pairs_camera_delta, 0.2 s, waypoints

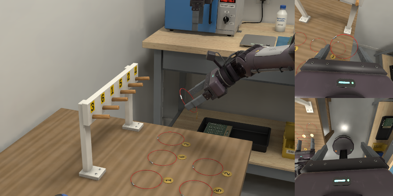R 186 -275 1450, 0 92 40, 27 -39 88, 110. L 143 3 1283, -74 51 44, 20 -46 86, 90. Camera 667, 0 -92 -40

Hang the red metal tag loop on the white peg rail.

R: position x=+0 y=+0 z=+0 rotation rx=+0.0 ry=+0.0 rz=+0.1 | L: position x=-11 y=-8 z=+3 rotation rx=+0.9 ry=-0.9 rz=+4.7 grip=-3
